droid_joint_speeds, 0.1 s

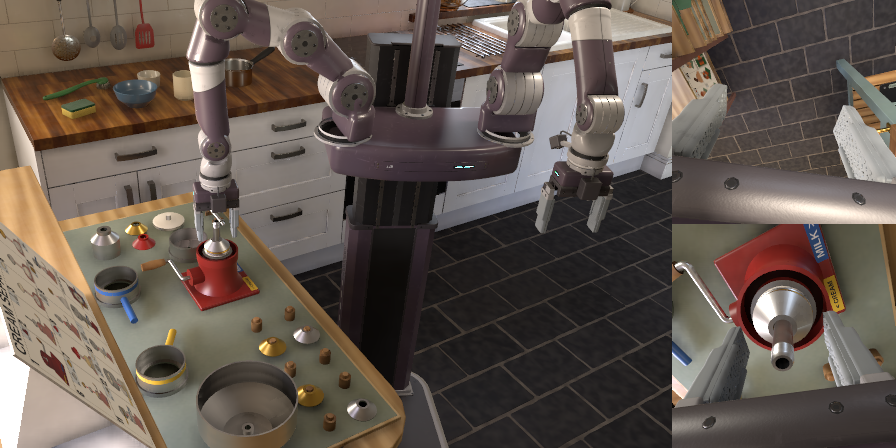R joints 80 44 16 123 3 -3 -93, 112 -473 165, 0 -1 -100, -18 98 -1, 66. L joints 2 10 22 107 0 41 -2, 404 196 363, 0 0 -100, 0 100 0, 94. Torso joints 933. Base. Camera 1415 -415 1012, -84 14 -53, 12 99 6

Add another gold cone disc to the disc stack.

[-0.22, -0.83, 0.02, 0.20, -0.48, 0.68, 0.35, 0.24, -0.01, 0.01, 0.00, -0.01, 0.00, 0.01, 0.01, 0.00, 0.000, 0.000, 0.000, 0.00]
